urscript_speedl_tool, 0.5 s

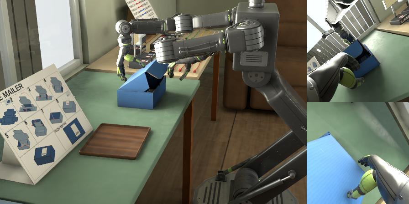R -99 620 1926, 64 77 -3, -77 64 3, 96, tips 15 -9 123, 21 106 124, 4 106 125, -13 107 121, -28 103 103. L 105 618 1874, -30 95 9, 91 32 -27, 29, tips 15 -24 124, 21 -69 125, 4 -67 125, -12 -70 122, -27 -72 109. Base. Camera 727, 0 37 93, 100 1 0

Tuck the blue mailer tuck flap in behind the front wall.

speedl(in_tool([0.001, 0.000, 0.001, 0.00, 0.00, 0.00]), a=5) # right
rq_move(0) # right
set_thumb([0.002, -0.001, -0.001]) # right
set_index([0.000, 0.000, 0.000]) # right
set_middle([0.000, 0.000, 0.000]) # right
set_ring([0.000, 0.000, 0.000]) # right
set_little([0.000, 0.000, 0.000]) # right
speedl(in_tool([0.000, -0.033, 0.029, 0.09, 0.00, 0.01]), a=5) # left
rq_move(173) # left
set_thumb([0.000, 0.000, 0.000]) # left
set_index([0.000, 0.000, 0.000]) # left
set_middle([0.000, 0.000, 0.000]) # left
set_ring([0.000, 0.000, 0.000]) # left
set_little([0.000, 0.000, 0.000]) # left
set_base([0.000, 0.000, 0.000])
